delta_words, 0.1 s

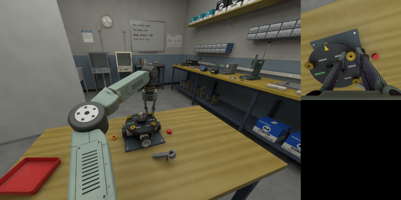R -4 351 565, 0 100 0, 100 0 1, 24. Base. Camera 469, 0 43 90, 100 0 0

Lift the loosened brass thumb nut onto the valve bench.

R right 0 ccw 28 close 5 B500500500
